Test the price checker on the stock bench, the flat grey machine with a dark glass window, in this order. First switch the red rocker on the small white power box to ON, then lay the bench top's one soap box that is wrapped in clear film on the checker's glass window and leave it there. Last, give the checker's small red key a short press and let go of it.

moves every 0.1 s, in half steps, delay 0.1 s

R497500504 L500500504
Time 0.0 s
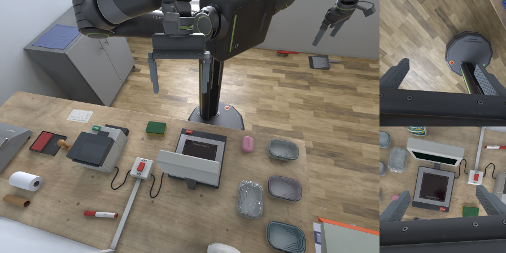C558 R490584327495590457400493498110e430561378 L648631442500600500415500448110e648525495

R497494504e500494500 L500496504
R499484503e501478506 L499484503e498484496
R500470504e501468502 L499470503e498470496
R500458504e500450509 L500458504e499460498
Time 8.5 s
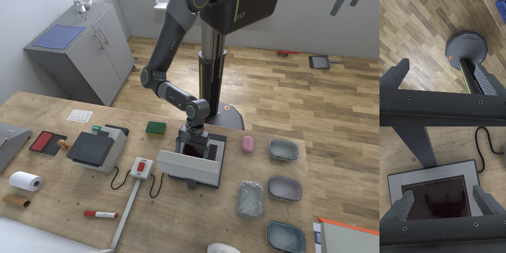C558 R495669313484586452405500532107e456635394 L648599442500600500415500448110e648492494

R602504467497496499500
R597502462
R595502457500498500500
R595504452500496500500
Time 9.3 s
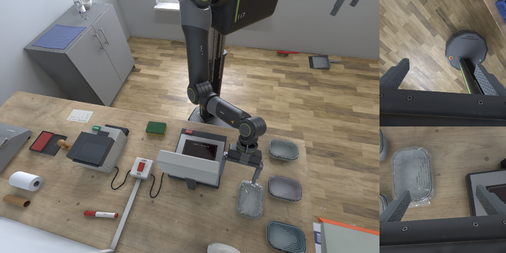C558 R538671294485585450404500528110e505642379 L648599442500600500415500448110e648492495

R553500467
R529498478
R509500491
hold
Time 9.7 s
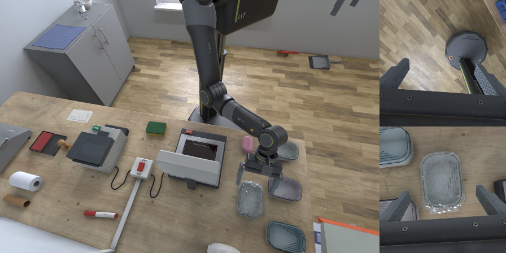C558 R551672286486585450404500527110e516637372 L648599442500600500415500448110e648492495

R496500502
hold
hold
hold
hold
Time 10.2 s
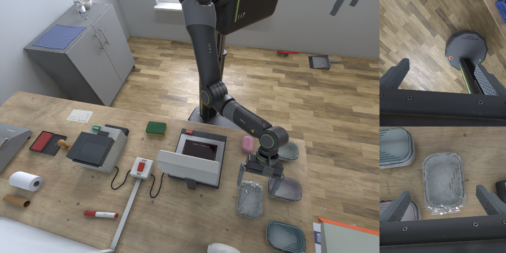C558 R551672285487585450404501526110e516636372 L648599442500600500415500448110e648492495

R496500502
hold
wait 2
R496506497
R494516492
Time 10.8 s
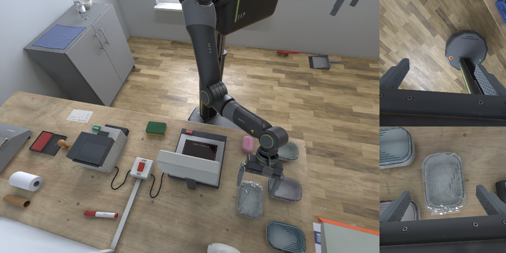C558 R551672285487585450404501526110e516636372 L648599443500600500415500448110e648492495

R493530486499500503500
R490540480
R489542479
R491540478
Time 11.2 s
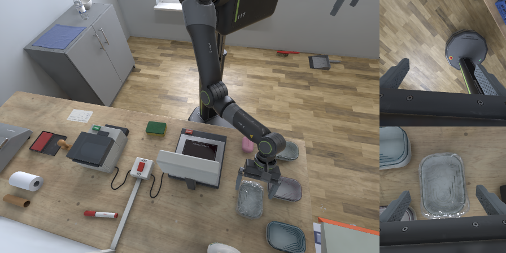C558 R550678282485585450404499526110e516635370 L648599443500600500415500448110e648492495

R492538479
R493536481
R495528485
R496518491
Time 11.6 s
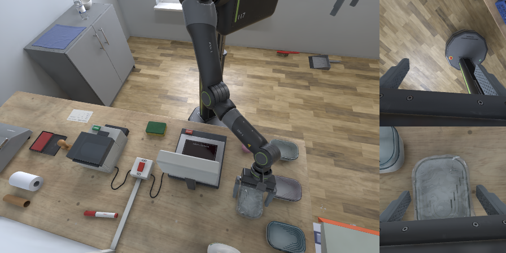C558 R548687277485585450404499527110e517633367 L648599442500600500415500448110e648492495

R496508497
hold
hold
R496498502500500500480
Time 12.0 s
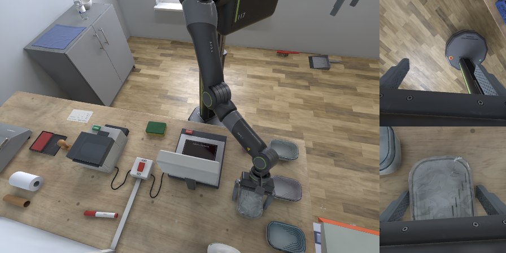C558 R548690276486585449404499526110e518631365 L648599442500600500415500448110e648492495

R498498501
hold
R499498503
hold
hold
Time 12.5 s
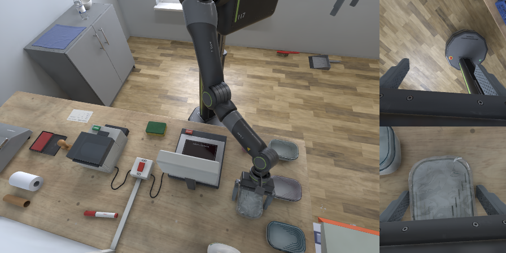C558 R548690276486585449404499526110e518631365 L648599442500600500415500448110e648492495

hold
hold
R498496501
R499490503500500500492
R500478504
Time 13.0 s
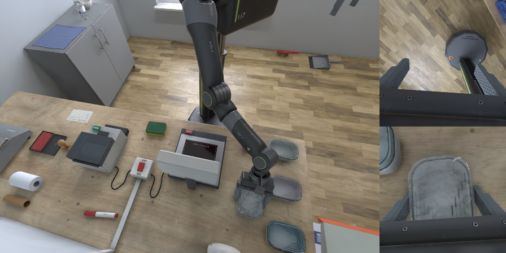C558 R548690276485585450404499526096e518632365 L648599442500600500415500448110e648492495

R501462511
R502448517
R503444523
R505448527
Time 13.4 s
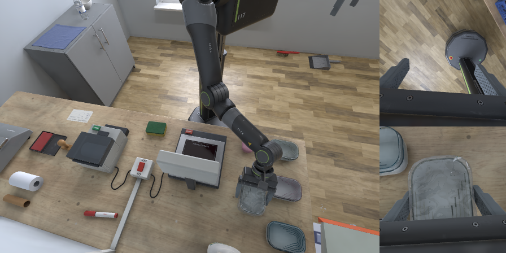C558 R549681278486585449404499526096e516633367 L648599442500600500415500448110e648492495

R504460521
R502478513500500500500
R501490506
hold
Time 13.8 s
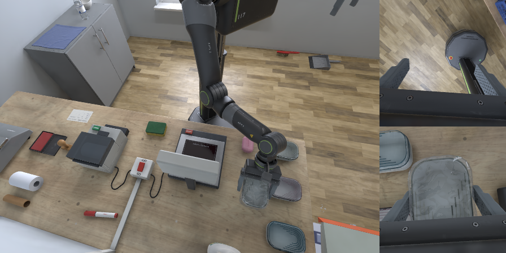C558 R550674282486585449404499526096e516635370 L648599443500600500415500448110e648492495

hold
hold
R488498511
R477498525
R458498546
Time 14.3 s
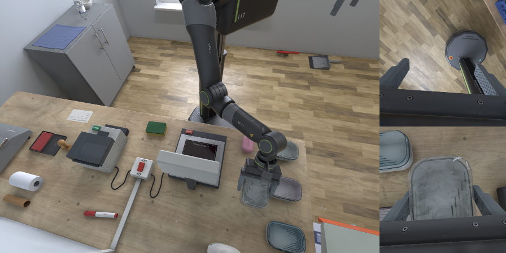C558 R550674282486585449404499526096e515636371 L648599442500600500415500448110e648492495

R441498561500498500500
R429500572
R423500574
R419500574502500499500
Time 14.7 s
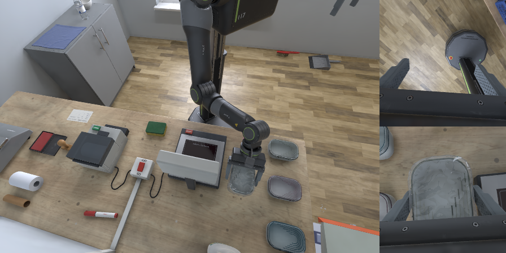C558 R538674295486585449403500525096e504643382 L648599443500600500415500448110e648492495

R417502571502498499500
R412502565
R407500560
R404500550
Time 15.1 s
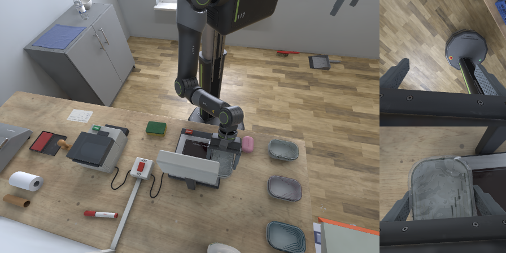C558 R519674310487585449403500524096e485647395 L648599443500600500415500448110e648492495

R406504536500498500500
R428520521
R456534511
R482532505
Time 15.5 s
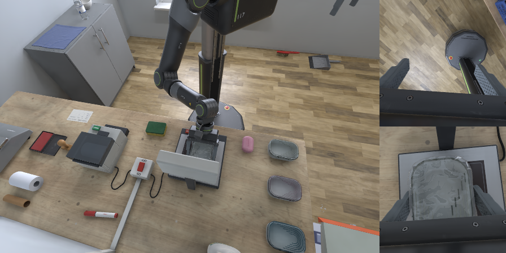C558 R501676319488585449403500523096e463641403 L647599443500600500415500448110e648492495

R496520502500500500514
R501508502
R499502503
hold
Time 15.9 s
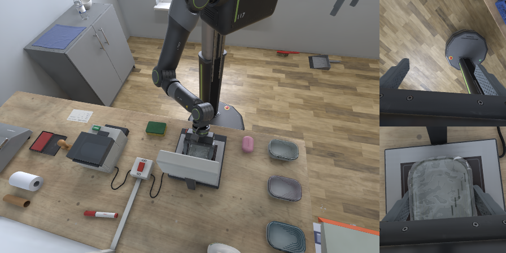C558 R498681319488585449403500523096e462641405 L648599442500600500415500448110e648492494

hold
hold
hold
hold
hold
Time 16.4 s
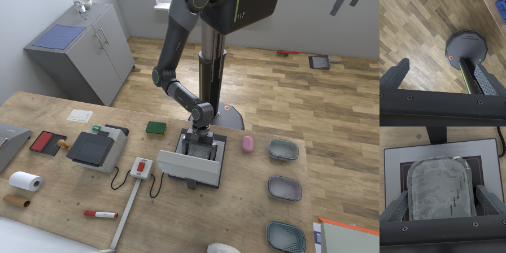C558 R498681319488585449403500523110e462641406 L648599443500600500415500448110e648492494

R502488508
R501474515500500500460
R505454527500500500460
R505440542502500499460
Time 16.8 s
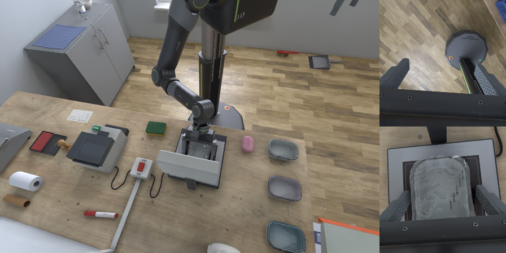C558 R499678321488585449403500523110e461641406 L648599442500600500415500448110e648492495

R495444561504500498500
R482460576506500499500
R467486586508498498500
R459510588508498498500
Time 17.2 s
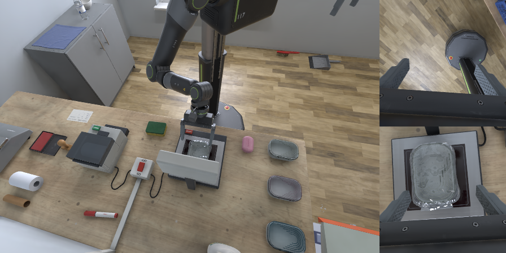C558 R498668333489587451403500523110e455639411 L648599442500600500415500448110e648492495

R459530579506498499460
R469540563505500497460
R480536541505500497460
R490528521504500500460
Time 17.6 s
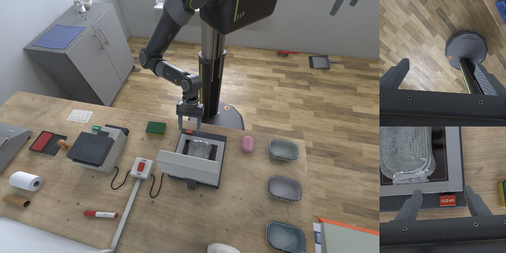C558 R489674351491589456402501522065e446633427 L648599443500600500415500448110e648492494

R496514509503500501460
R499504503500500500460
R499500503500500500471
R497498504500500500500
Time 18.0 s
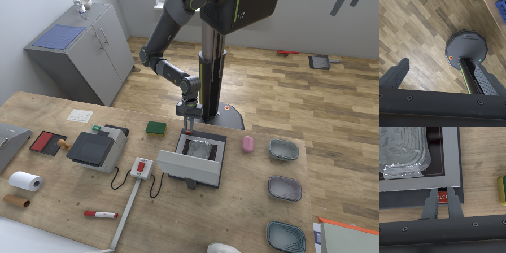C558 R489677352491590457402500522014e446632431 L648599442500600500415500448110e648492494

hold
hold
R500500500
hold
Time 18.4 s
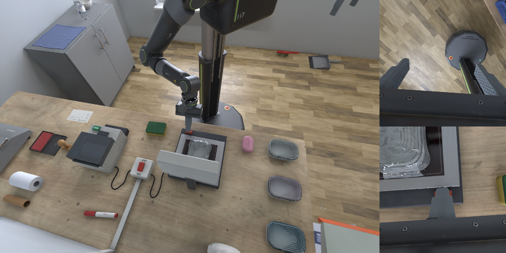C558 R488677352491590457402500522000e446632431 L648599443500600500415500448110e648492494

hold
R499510503
R499522503
R496526502
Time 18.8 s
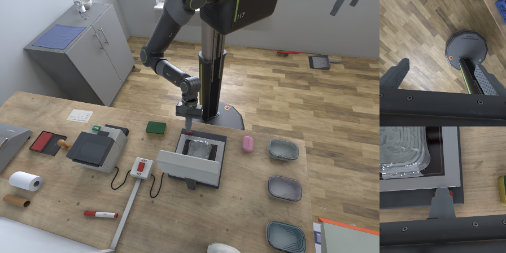C558 R489679352491590457402500522000e447633431 L648599443500600500415500448110e648492494

R498522501
R498518501
R500512500
hold
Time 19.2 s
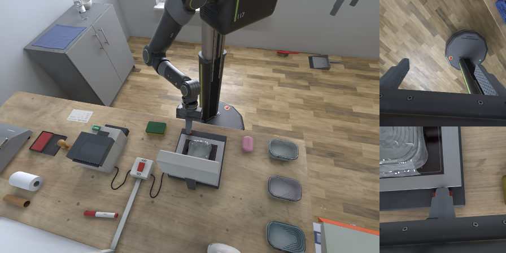C558 R488682352490590457402500522000e449634433 L648599443500600500415500448110e648492494

R498506501
R498494501
R498476501500500500540
R499446503500500500540
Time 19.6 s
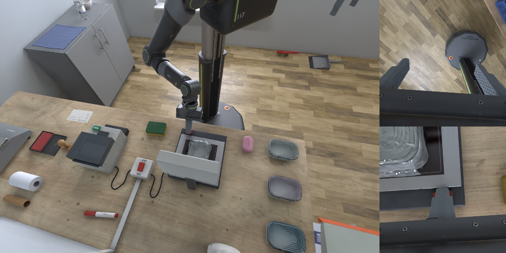C558 R488681352490590457402500522000e448634433 L648599443500600500415500448110e648492494

R499426503500500500540
R498436501500500500540
R498458501500500500540
R500480500500500500540
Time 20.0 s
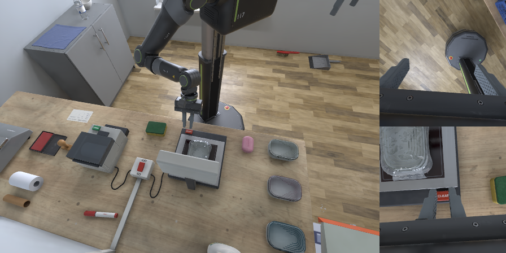C558 R488668352490590457402500522026e441629426 L648599443500600500415500448110e648492494

R501494502500500500540
R499498503500500500540
R499500503500500500540
R498500501500500500534
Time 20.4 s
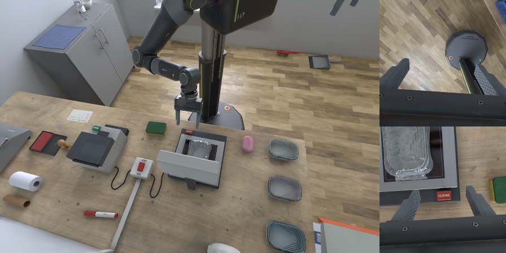C558 R488666352490590457402500522084e440628424 L648599443500600500415500448110e648492494

hold
hold
hold
hold
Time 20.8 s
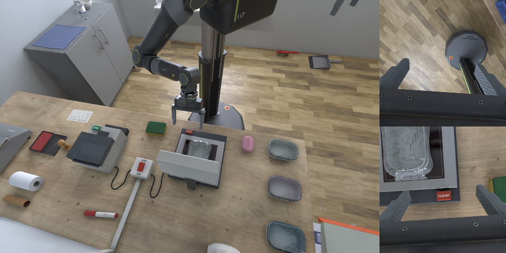C558 R488667352490590457402500522110e440628424 L648599443500600500415500448110e648492494

hold
hold
hold
hold
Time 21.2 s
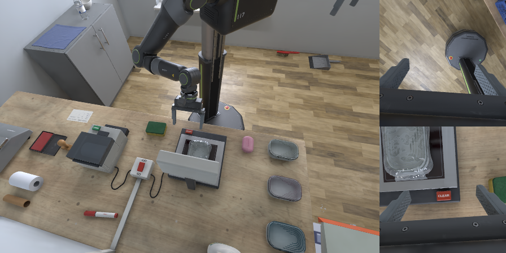C558 R488667352490590457402500522110e440628424 L648599443500600500415500448110e648492494

hold
hold
hold
hold
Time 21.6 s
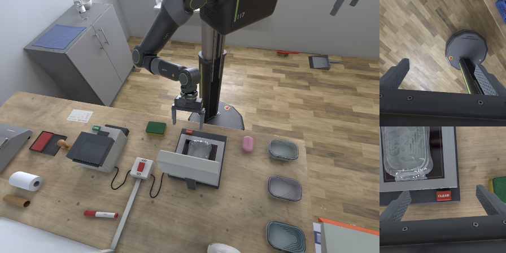C558 R488667352490590457402500522110e440628424 L648599443500600500415500448110e648492494

done
